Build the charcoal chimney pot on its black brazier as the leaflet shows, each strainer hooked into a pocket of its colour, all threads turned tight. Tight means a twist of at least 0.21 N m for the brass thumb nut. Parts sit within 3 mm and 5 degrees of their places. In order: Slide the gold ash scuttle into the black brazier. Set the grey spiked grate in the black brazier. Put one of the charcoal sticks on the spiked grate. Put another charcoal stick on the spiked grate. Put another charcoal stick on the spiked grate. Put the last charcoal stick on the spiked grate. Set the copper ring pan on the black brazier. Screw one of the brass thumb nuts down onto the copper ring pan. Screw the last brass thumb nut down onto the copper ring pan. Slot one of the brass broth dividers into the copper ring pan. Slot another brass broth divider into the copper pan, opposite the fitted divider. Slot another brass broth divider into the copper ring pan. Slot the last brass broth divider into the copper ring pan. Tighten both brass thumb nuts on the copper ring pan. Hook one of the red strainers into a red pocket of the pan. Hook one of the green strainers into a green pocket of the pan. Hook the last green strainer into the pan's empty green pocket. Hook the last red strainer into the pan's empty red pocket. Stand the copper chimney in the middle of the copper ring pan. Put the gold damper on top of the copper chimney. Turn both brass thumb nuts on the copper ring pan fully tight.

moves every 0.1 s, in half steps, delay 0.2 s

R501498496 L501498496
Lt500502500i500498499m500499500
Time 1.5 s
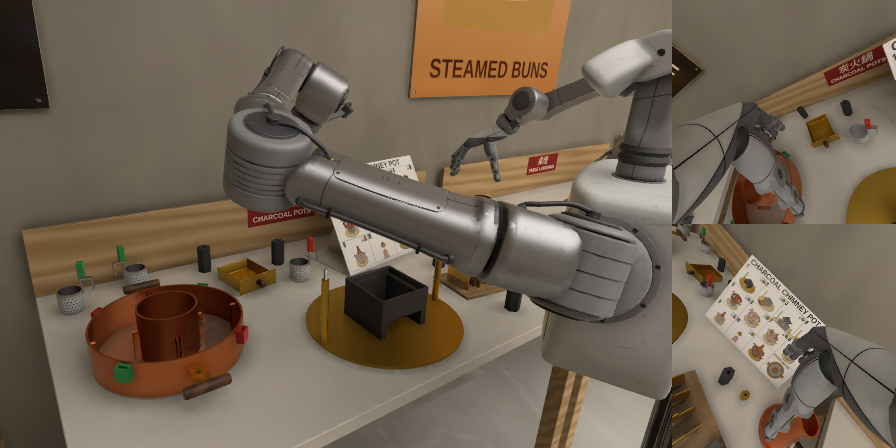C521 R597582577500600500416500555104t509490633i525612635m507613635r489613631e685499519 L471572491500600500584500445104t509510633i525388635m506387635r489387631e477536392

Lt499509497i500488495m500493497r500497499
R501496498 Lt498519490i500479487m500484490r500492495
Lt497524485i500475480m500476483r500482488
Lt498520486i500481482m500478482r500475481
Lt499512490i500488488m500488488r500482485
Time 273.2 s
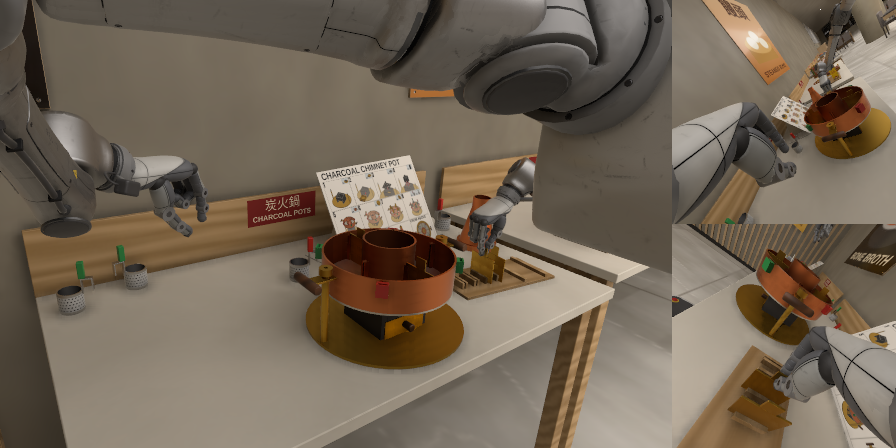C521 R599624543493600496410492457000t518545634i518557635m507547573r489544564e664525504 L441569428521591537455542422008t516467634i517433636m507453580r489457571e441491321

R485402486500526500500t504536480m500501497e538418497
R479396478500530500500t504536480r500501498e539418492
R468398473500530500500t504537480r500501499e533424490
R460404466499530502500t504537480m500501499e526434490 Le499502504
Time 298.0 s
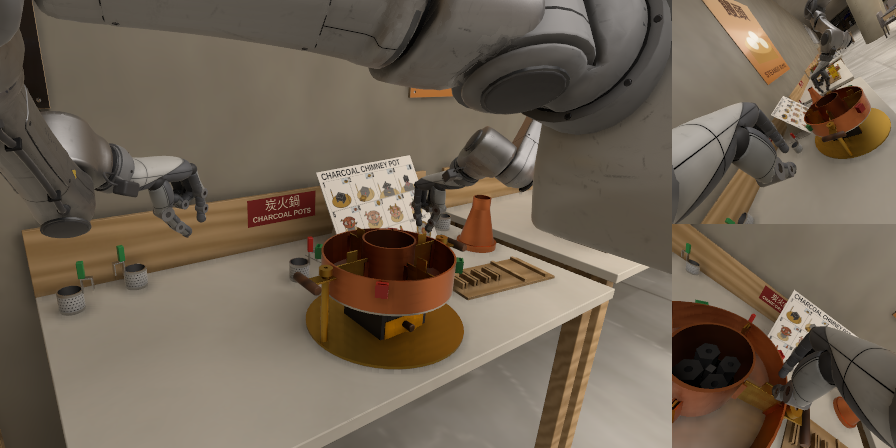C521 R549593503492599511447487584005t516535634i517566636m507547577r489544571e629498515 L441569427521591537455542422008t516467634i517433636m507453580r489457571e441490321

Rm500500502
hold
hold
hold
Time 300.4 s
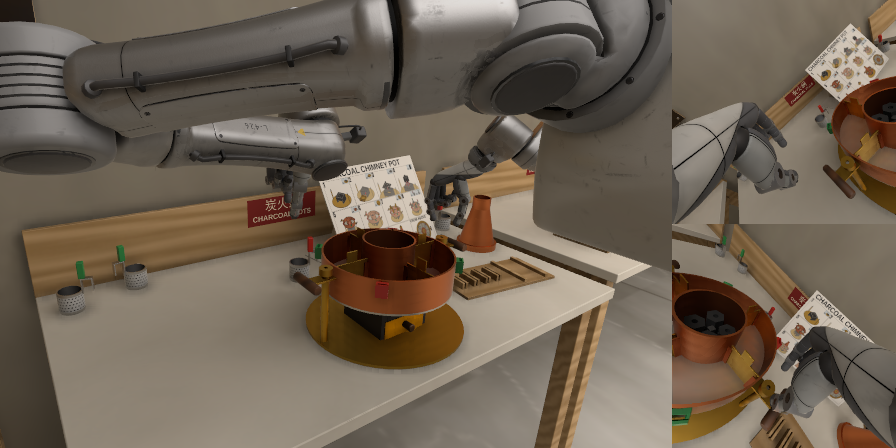C521 R563593512500600500420500560025t514522634i516579636m507547580r489544571e651488512 L480569453495599516537517408024t514478634i517421636m507453580r489457571e438518351

L545540527491464495500
L540544526491464495500
L530552521491464493500e542548570
L522554514492466494500e538544552
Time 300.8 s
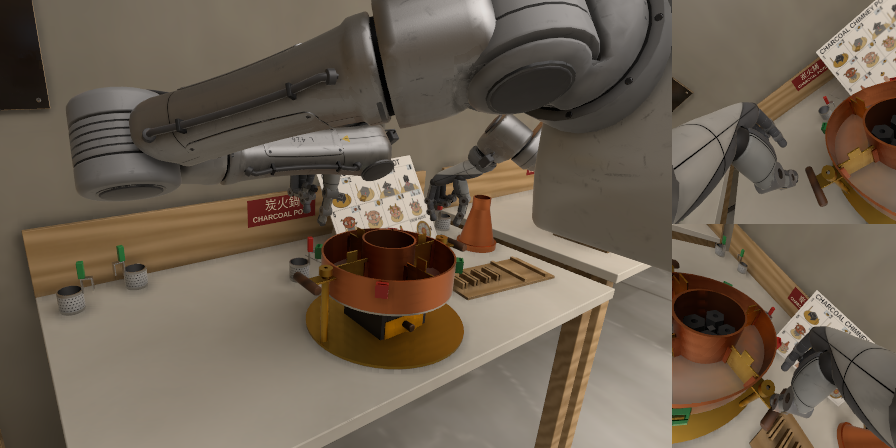C521 R563593512500600500420500560025t514522634i516579636m507547580r489544571e652488512 L490575460495600508560509421024t514478634i517421636m507453580r489457571e444531373

L514552508494474495500e531540532
L508544503497484498500e522532514
L501532498498492499500e512520504
L500522497e506510499
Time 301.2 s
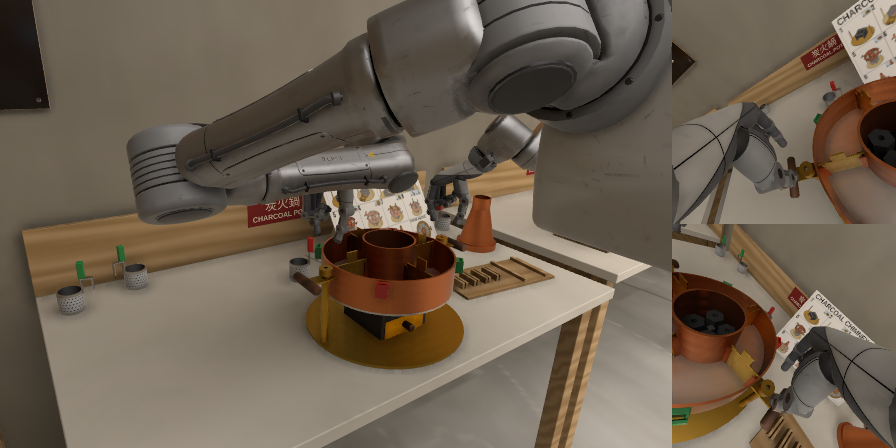C521 R563593512500600500420500560025t514522634i516579636m507547580r489544571e652488512 L495587464499600501578501437024t514478634i517421636m507453580r489457571e452541384

L500512497
L500506497
hold
hold
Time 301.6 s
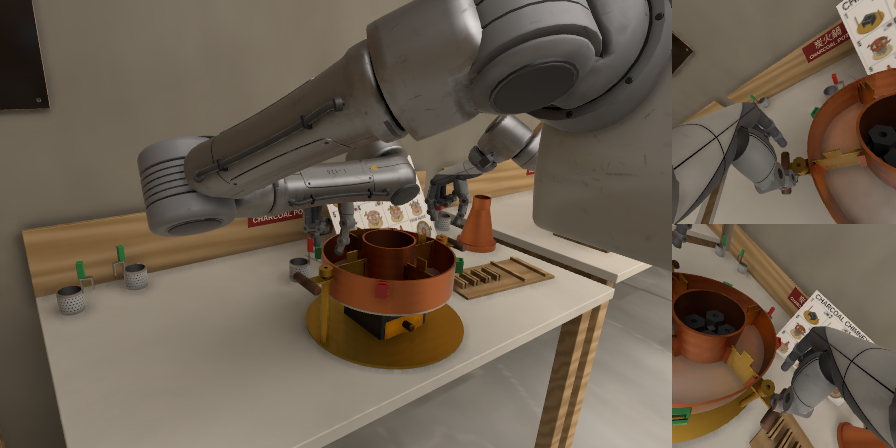C521 R563593512500600500420500560025t514522634i516579636m507547580r489544571e652488512 L495592464500600500580500440024t514478634i517421636m507453580r489457571e454544384

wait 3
R498498496 L498498496
hold
R498498496
hold
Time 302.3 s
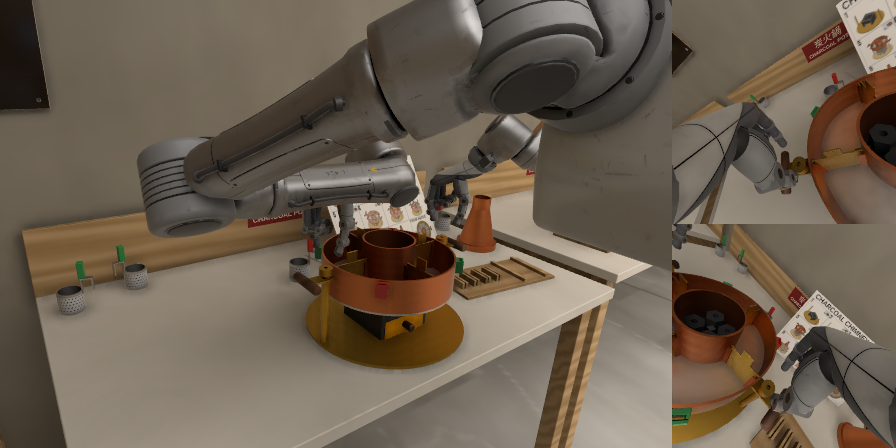C521 R563593512500600500420500560025t514522634i516579636m507547580r489544571e651488512 L495593464500600500580500440024t514478634i517421636m507453580r489457571e454544384

hold
R500518497 L500518497501498498500
R500538497 L498538496
R498546496 L498546496
R498540496e486536505 L500542497
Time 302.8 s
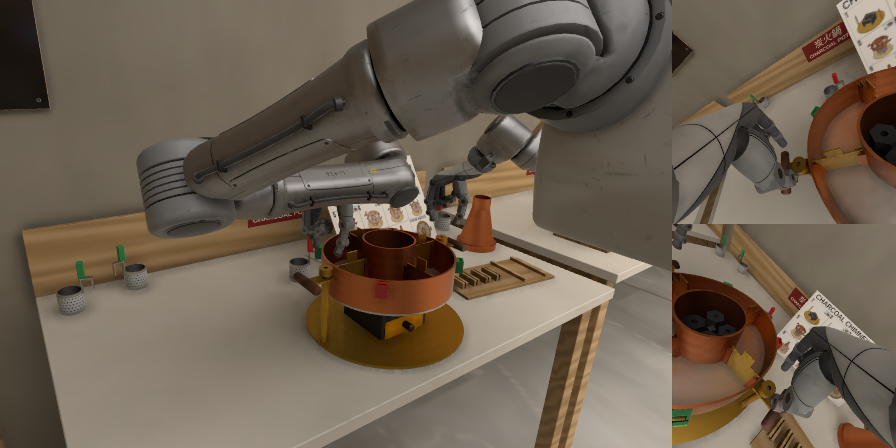C521 R562593511500600500420500560025t514522634i516579636m507547580r489544571e651489512 L495593464500600500580500440024t514478634i517421636m507453580r489457571e454544384

R500536497e488528506 L500536497
R501528498e489524504 L500530497
R501516496 L501516496
hold
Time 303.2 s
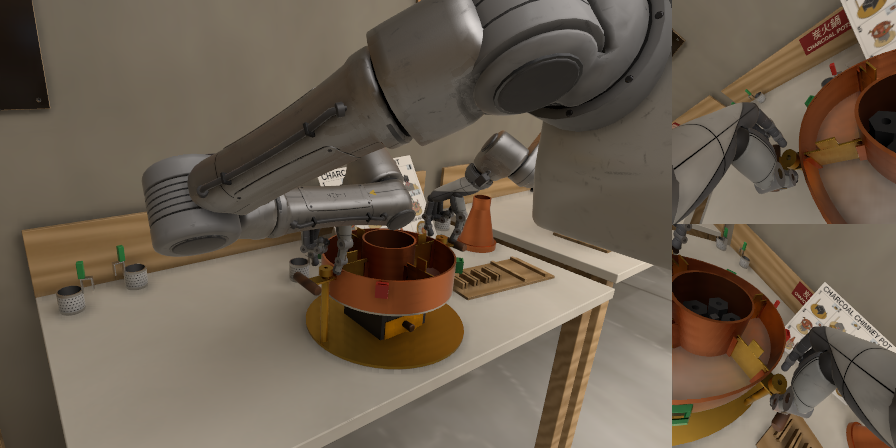C521 R562602511500600500420500560025t514522634i516579636m507547580r489544571e649497513 L495602464500600500580500440024t514478634i517421636m507453580r489457571e456549382

hold
hold
Rt500502500i500498500 Lt501497500i500503500
Rt501505500i500494500 Lt501494500i500506500
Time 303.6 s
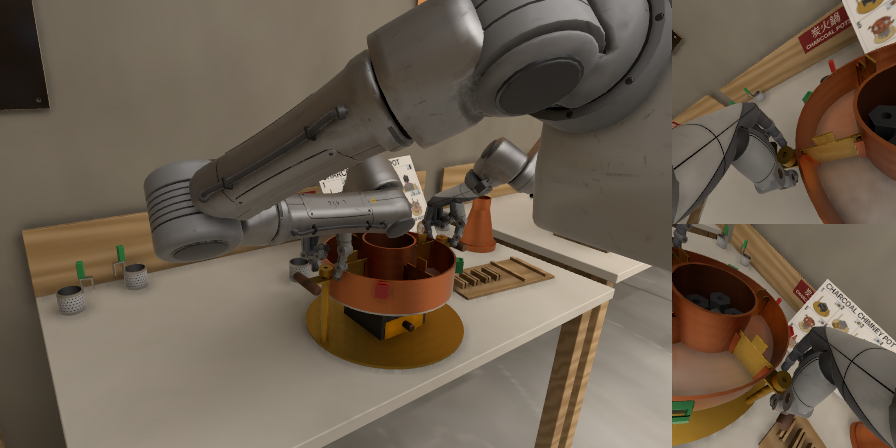C521 R562606511500600500420500560025t514522634i516579636m507547580r489544571e648499513 L495605463500600500580500440024t514478634i517421636m507453580r489457571e456550381

hold
Rt501504500i500494500 Lt501495500i500506500
Rt501504500i500494500 Lt501496500i500506500
Ri500494500 Lt501496500i500504500
Rt500503500i500494499 Lt501496500i500501499
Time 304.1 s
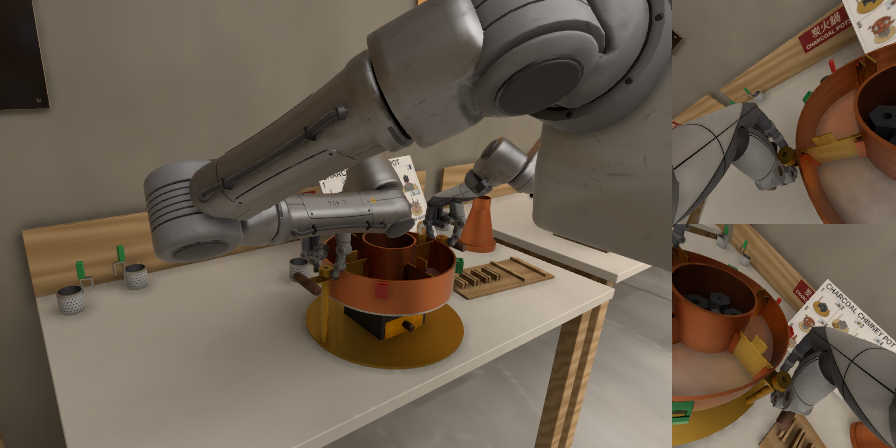C521 R562606511500600500420500560017t515527634i517574636m507547580r489544571e648499513 L495605463500600500580500440016t515472634i517427636m507453580r489457571e456550381

R501498498t501503500i500499499 L501500498t500500499i500504499
Rt500501500 Lt501486496i502519495m500500499r500500499
Rt501513496i502483495m500500499r500500499 Lt503471490i505533488m500500496r500500497
Rt502527490i505469488m500500496r500500497 Lt505461483i508541480
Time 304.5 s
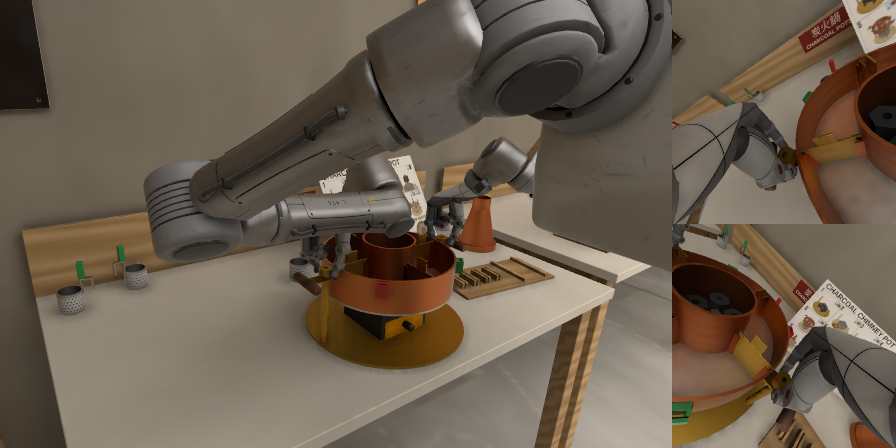C521 R562605511500600500420500560013t515530634i516570636m507547580r489544571e648499513 L495605464500600500580500440013t515470634i517428636m507453580r489457571e456550381

Rt504538483i508459480 Lt504462483m500500496r500500497
Rt504537484m500500497r500500497 L502498497t505461482m500500497r500500497
R501498496500508500500t504537484m500500497r500500497 L502498497500508500500t504461482m500500497r500500497
R501498496500518500500t504536484m500500497r500500497 L502498497500518500500t505462483i508540480m500500497r500500497e486482495
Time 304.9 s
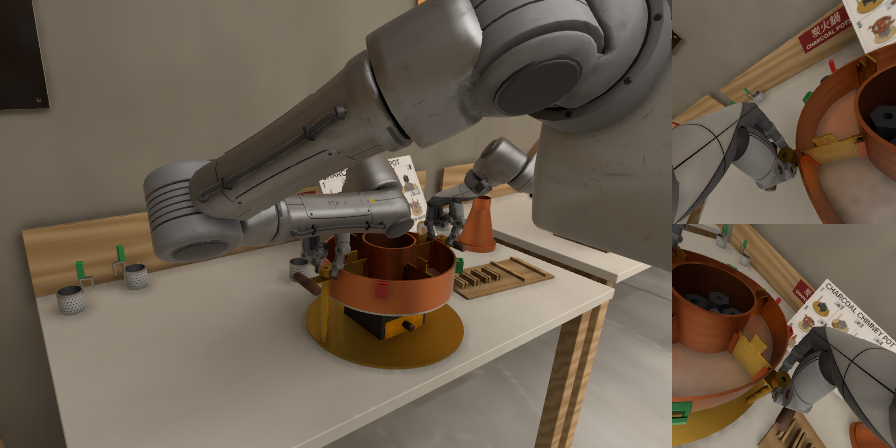C521 R562606511500600500420500560010t516532633i518568635m507547577r489544569e649499513 L494606464500600500580500440010t516468634i517431636m507453575r489457567e456550381

R500498497500530500500t504536484m500500497r500501497 L501498498500530500500t504462483m500500497r500499497
R500498497501542498500t504537484i507462481m500500497r500501497 L500498497500542500500t504463483m500500497r500499497
R501498496501550498500t505537483m500500497r500501497e465518506 L500498497501548498500t504463483m500500497r500499497
R501498496501552498500t504537483m500500497r500501497 L500498497501552498500t504463483m500499497r500499498
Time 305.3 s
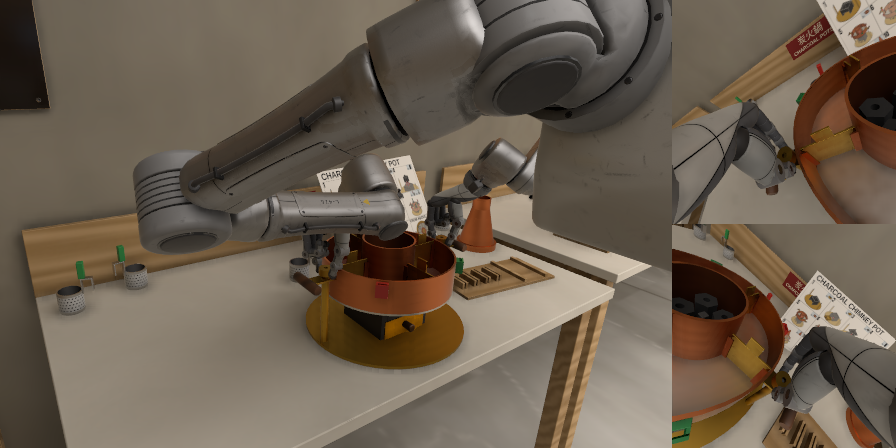C521 R562606511500600499431500572010t515532634i517568635m507547573r489544565e647500513 L495606464500600500569500428009t516467634i516431636m507453572r489456564e454547380

R501498496501550498500t505538483m500500497r500501497e461518505 L500498497501550498500t504463483e473458476
R502498497501546498500t505538483m500501497 L500498497501544498500t504463483r500498499
R502498497500534500500t505538483r500501499 L500498497500530500500t504463483
R506498499501520498500t505537483 L500498497500518500500t504463483
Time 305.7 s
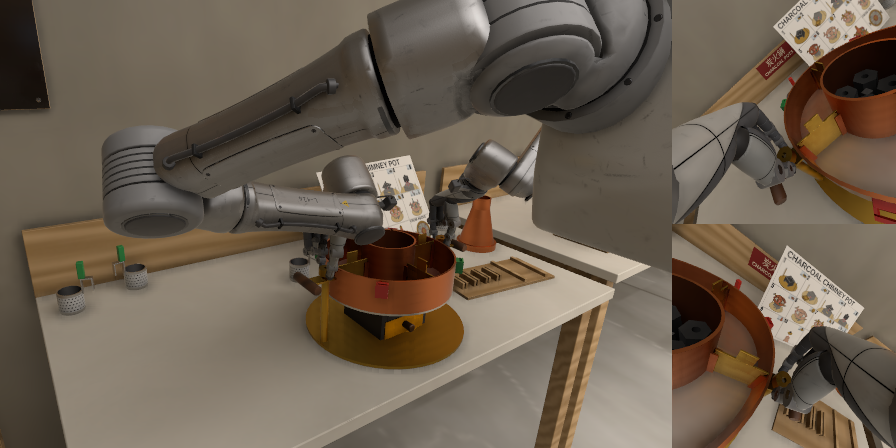C521 R562605511500600499459500591010t515532634i518568635m507548570r489546561e641503514 L495606464500600500540500409009t516467633i516431636m507452568r489455561e448540374

Rt504536484 Lt503463483
R508498499t504536484 Lt503463483
Rt505536484 Lt503463483
Rt505536484 Lt503463483
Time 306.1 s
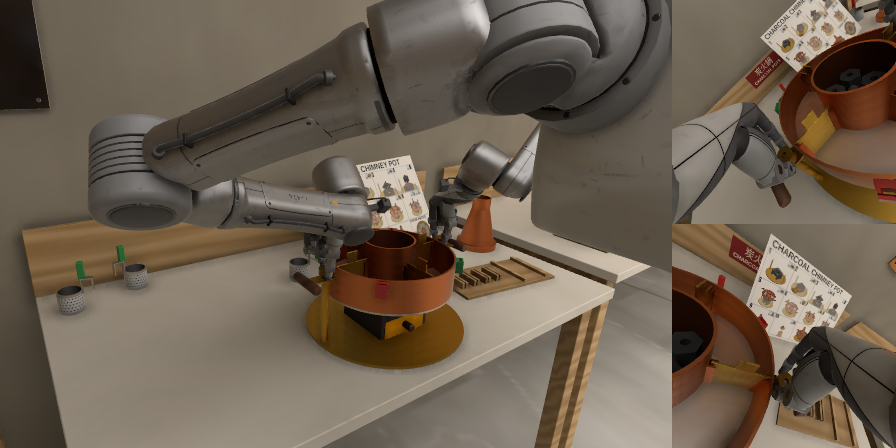C521 R561606511500600500470500595009t516533633i518567635m507549568r489547560e638506514 L495606464500600500530500405009t516467633i516431636m507452568r489453560e446536372

Rt505535484 Lt503463483
R501498498500500500500t505535484 Lt503463483
Rt505535484 Lt503463483
R504498498t505535484 Lt503463483
